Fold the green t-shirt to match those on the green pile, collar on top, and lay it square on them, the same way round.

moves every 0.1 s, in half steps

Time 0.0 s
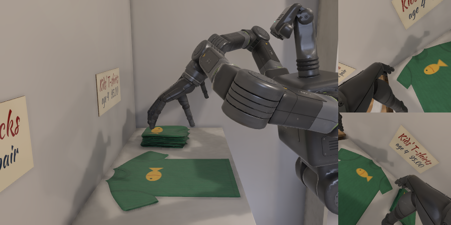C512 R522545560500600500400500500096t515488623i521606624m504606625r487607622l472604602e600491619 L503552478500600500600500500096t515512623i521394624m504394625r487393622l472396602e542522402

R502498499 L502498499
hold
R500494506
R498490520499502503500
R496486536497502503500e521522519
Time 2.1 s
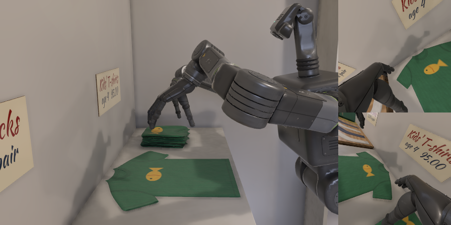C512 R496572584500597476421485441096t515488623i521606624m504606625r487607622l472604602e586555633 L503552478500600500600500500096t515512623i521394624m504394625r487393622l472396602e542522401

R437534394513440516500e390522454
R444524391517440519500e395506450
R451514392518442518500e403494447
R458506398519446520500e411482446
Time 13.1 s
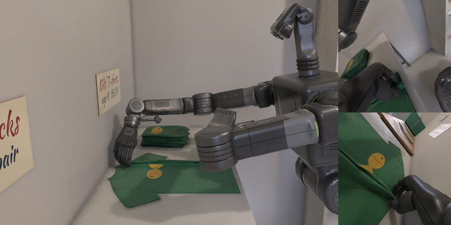C512 R458606542483598500494499400010t515534625i521568626m504551626r488550622l472550609e537559590 L552606536500600500493500400008t514467625i521445626m504444626r488449622l472448609e530558436

R503506501t500506500i500494500m500495500 Lt500492500i500506500m500506500r500505500
Rt500506500i500494500 Lt501493499i500507499m500506500
Rt500508499i500494499 L501504497t501496498i500507498m500506499
Ri500493499 Lt501492498i500504499m500502499
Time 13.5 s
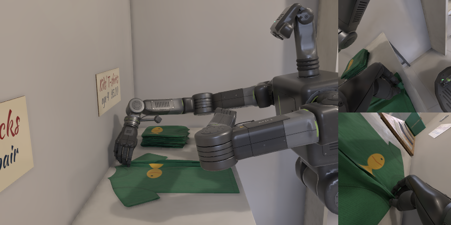C512 R458606542483598500494499400004t515537626i521562626m504550627r488547622l472549609e537559590 L552606536500600500493500400002t514466626i522449626m504449626r488452622l472451609e530558436

Rt500504499i500494500 Lt502477493i498511496m500505497
Ri500495500 Lt504463484i497518492m501508495
Rt500505498i500498499 Lt507455476i497523488m501511493
Rt502521493i500492497m501493496
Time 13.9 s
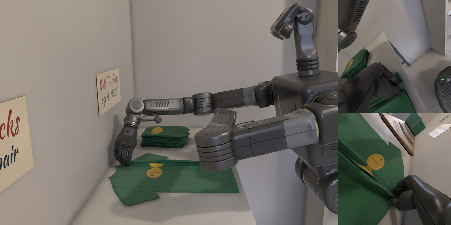C512 R458606542483598500494499400003t515536626i521559626m504550627r488547622l472549609e537559590 L552606536500600500493500400000t514462625i522449626m503449625r488452622l472451609e530558436

Rt504535485i499485494m501489494 L502504499
Rt506544477i499479491m501486492 Li496524488m503511495
hold
Lm502511494
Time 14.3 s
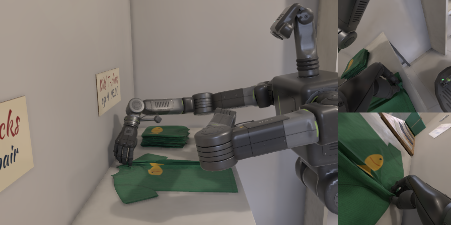C512 R458606542482598500494499400000t519543625i527557625m504548626r488547622l472549609e537559590 L552606536500600500493500400000t515462625i522448626m507448626r488452622l472451609e530558436

Ri494482492 Lt506458477
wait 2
Ri494481492
hold
R500506500i495480491
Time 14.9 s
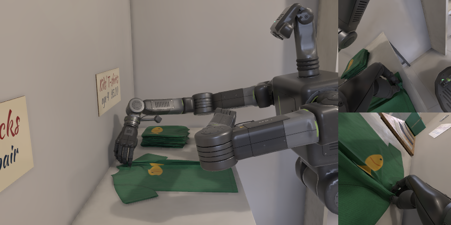C512 R458606542483599500494499400000t518543624i524559626m504547626r488547622l472549609e537559590 L552606536500600500493500400000t515461625i523448626m507448626r488452622l472451609e530558436

hold
hold
hold
R504506500
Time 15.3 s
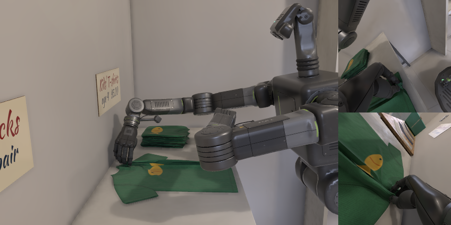C512 R458606542483598500494499400000t519543624i526558626m504547626r488547622l472549609e537559590 L552606536500600500493500400000t515461625i523448626m507448626r488452622l472451609e530558436

hold
hold
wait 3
R503498501 L504496498
R503488501501502502500 L504488498
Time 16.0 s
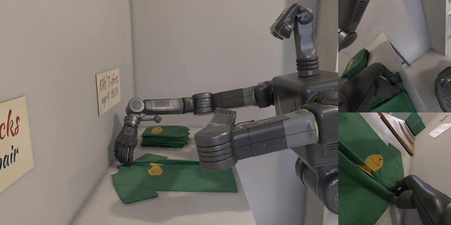C512 R458606542483599501494500400000t519544624i526559626m504547626r488547622l472549609e537559590 L552606536500600500493500400000t515461625i523448626m507448626r488452622l472451609e530558436

R503474501 L504472500502500499500
R503460501499502503500 L504460500
R504452500499504503500 L504454500
R504452500498504505500 L503454501502500499500
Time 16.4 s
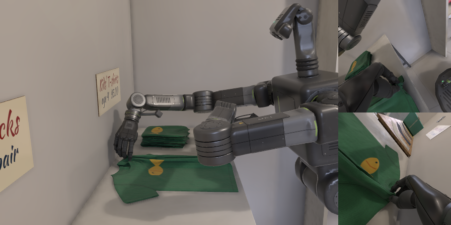C512 R458599543481598500491499400000t519544624i526559626m504547626r488547622l472549609e538557592 L553599536500600501493501400000t515461625i523448626m507448626r488452622l472451609e529555436

R503454501 L503454501
R501456502499502503500 L503454501502500499500
R503454501499504503500 L503454501503500501500
R503456501497504503500 L503456501
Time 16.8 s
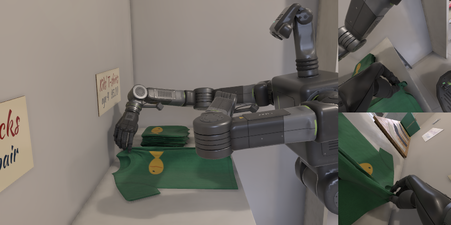C512 R458591543479598499489497401000t519544624i526559626m504547626r488547622l472549609e539554595 L552590537500600502493502400000t515461625i523448626m507448626r488452622l472451609e529550437

R503462501 L503462501502500499500
R502472499 L504472500
R502484499501500502500 L502484499
hold
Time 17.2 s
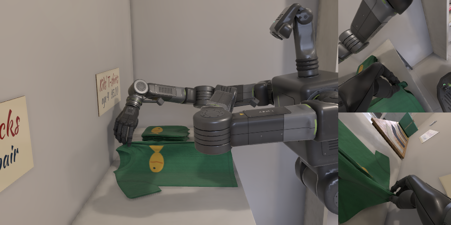C512 R458586543478597499489496401000t519544624i526559626m504547626r488547622l472549609e539552596 L553586537501600503493503400000t515461625i523448626m507448626r488452622l472451609e528547437

hold
hold
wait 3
R503484503498502501500 L503486503503500501500
R504470509499504503500e502484510 L503472507
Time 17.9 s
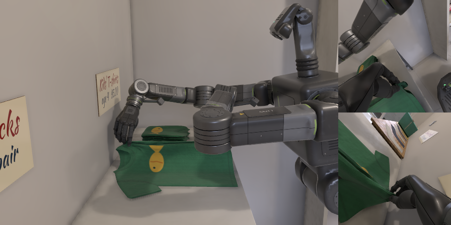C512 R458585544477597498488495401000t519544624i526559626m504547626r488547622l472549609e539552596 L553584538500600504493504400000t515461625i523448626m507448626r488452622l472451609e528547437

R504452516497504503500e509478516 L504454516504500500500
R504442520496504506500 L504444520
R505436522496506506500 L505436522504498500500
R504434524496506506500 L505434522504498500500e499462520
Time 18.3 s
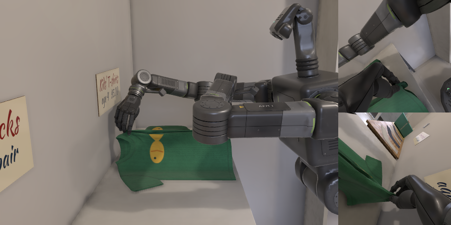C512 R459576548474597497485493401000t519544624i526559626m504547626r488547622l472549609e541548600 L553575541500600506494506400000t515461625i523448626m507448626r488452622l472451609e528542441

R505434522495506504500 L505434522506500500500e501462519
R505432522495506504500 L504434520
R504432520496506506500 L504434520504500500500
R504432520496504506500 L503434518504500500500
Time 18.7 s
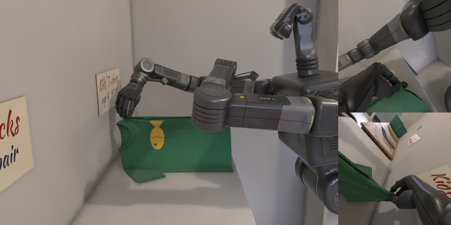C512 R459563552471596495482489402000t519544624i526559626m504547626r488547622l472549609e543544603 L553563546500600508494508401000t515461625i523448626m507448626r488452622l472451609e528535445

R504434520496504506500 L505434517506500500500
R503432518495506504500 L505434517
R505432517495506504500 L504434516504500500500
R505430517495506504500e503466503 L505432517504500500500e511450515
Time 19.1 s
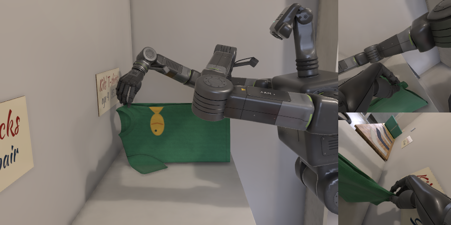C512 R459549557467594492478485404000t519544624i526559626m504547626r488547622l472549609e544539604 L554549550500599512494512401000t515461625i523448626m507448626r488452622l472451609e529529449

R505432517497504503500 L504432516504500500500e514438507
R502432516497506503500 L504432516504500500500e519428503
R504432516495506504500 L503432514506500500500e520430502
R504432516495506504500 L503432514e526428500
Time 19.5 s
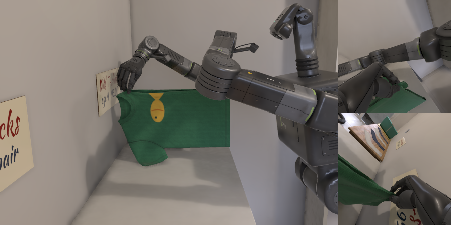C512 R459537560465593491476482405000t519544624i526559626m504547626r488547622l472549609e544532604 L554538553500599514494514401000t515461625i523448626m507448626r488452622l472451609e533515450

R504432516496504506500 L503430514504500500500e532424498
R503432514498504505500 L503432514504500500500e535426501
R504444509497504503500 L504444509e530442500
R502456506 L502458506504500498500e519466505
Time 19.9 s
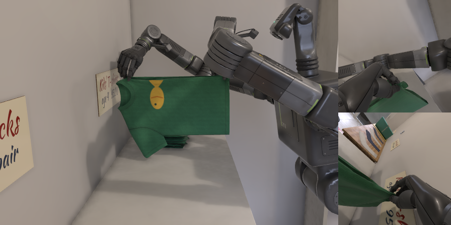C512 R460524563462592490473478406000t519544624i526559626m504547626r488547622l472549609e544526602 L554524557500599517494517402000t515461625i523448626m507448626r488452622l472451609e539501450

R502478504498502501500 L503476501e508488503
Le502498504
hold
L504498498
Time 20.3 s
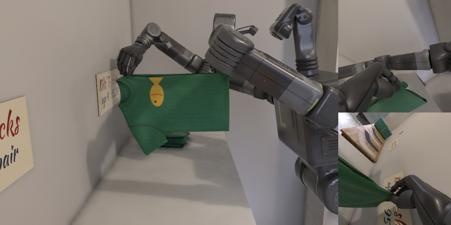C512 R459522564462592489473478406000t519544624i526559626m504547626r488547622l472549609e544525602 L554522557501598518494518402000t515461625i523448626m507448626r488452622l472451609e540500450

hold
hold
hold
hold
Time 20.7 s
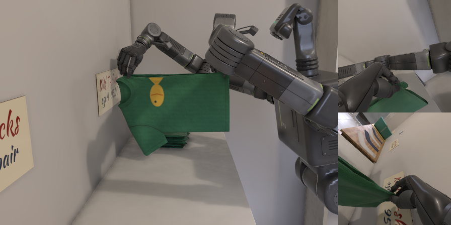C512 R460523564462592489473478406000t519544624i526559626m504547626r488547622l472549609e544525602 L554522557501598518494518402000t515461625i523448626m507448626r488452622l472451609e540500450

hold
hold
hold
hold
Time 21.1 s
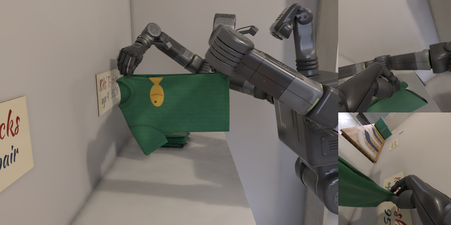C512 R460523564462592489473478406000t519544624i526559626m504547626r488547622l472549609e544525602 L554522557501598518494518402000t515461625i523448626m507448626r488452622l472451609e540500450

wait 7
L504500498
R504506505 L504506505
R504516509 L504516509e503496507
R502528504502500499500 L503528503
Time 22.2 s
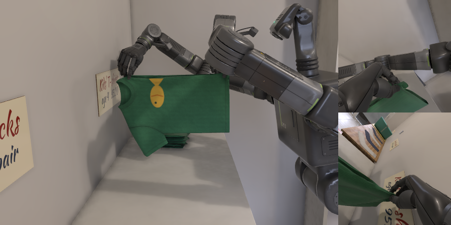C512 R460524565462592489473478406000t519544624i526559626m504547626r488547622l472549609e545526603 L554524558501598518494518402000t515461625i523448626m507448626r488452622l472451609e540500451

R502534488503500501500 L503536490
R501534465504500500500 L500534468
R497526451506498500500 L497526450503498501500
R497518441508498499500 L497520441
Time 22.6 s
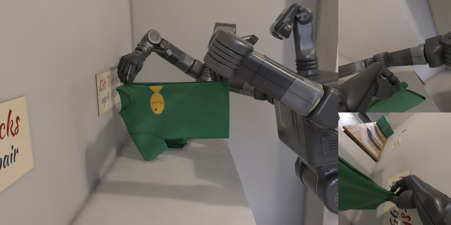C512 R459531560462592491473480406000t519544624i526559626m504547626r488547622l472549609e545530604 L554531554501598518494518402000t515461625i523448626m507448626r488452622l472451609e538502445

R497518441507498501500 L499520440502500499500
R499522444506498500500 L501524444502500499500e494518448
R498526449506498500500 L500526448502500499500e495520446
R498528447506498500500 L499530451502500499500e497520445
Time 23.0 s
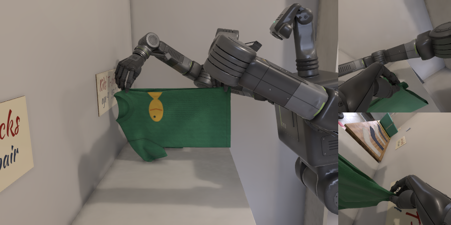C512 R459535550463593495475485405000t519544624i526559626m504547626r488547622l472549609e542531600 L553535543501598520494520402000t515461625i523447626m507448626r488452622l472451609e537505434

R498530447506500500500 L498532449504500498500
R498532447506500498500 L498532449504500500500
R498532447506500498500e488504481 L500532448
R498532449506498500500 L498532449503502501500
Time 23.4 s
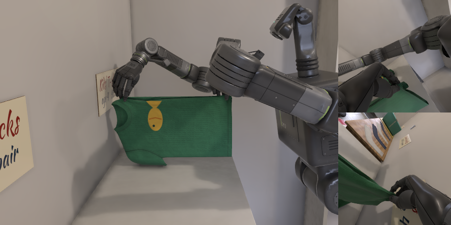C512 R458541541464593498475488404000t519544624i526559626m504547626r488547622l472549609e539533597 L553541535501598522494522403000t515461625i523447626m507448626r488452622l472451609e537510423

R499532451506498500500 L499534451504502498500
R497532451506498500500 L499534451504500498500
R497534451506500500500 L499536451e510530446
R499534451506500500500 L499536451503500501500e514528445
